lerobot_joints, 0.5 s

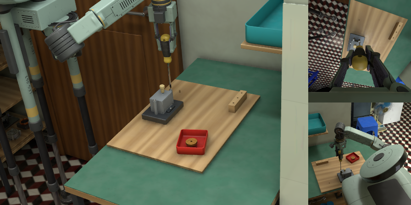R joints 51 111 -63 102 -62 109 -43, 645 44 265, 0 0 -100, 97 26 0, 31. Torso joints 611. Base. Camera 1503 -1283 1008, -49 70 -52, 85 52 -11
{"j1.pos": 51.0, "j2.pos": 111.4, "j3.pos": -63.2, "j4.pos": 102.3, "j5.pos": -61.6, "j6.pos": 109.2, "j7.pos": -43.4, "grip.pos": 26, "t1.pos": 611.3, "forward.pos": 0.0, "left.pos": 0.0, "turn_left.pos": 0.0}

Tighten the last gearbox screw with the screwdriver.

{"j1.pos": 51.4, "j2.pos": 110.4, "j3.pos": -62.0, "j4.pos": 103.3, "j5.pos": -62.1, "j6.pos": 110.3, "j7.pos": -112.7, "grip.pos": 0, "t1.pos": 611.3, "forward.pos": -0.1, "left.pos": -0.2, "turn_left.pos": 0.0}
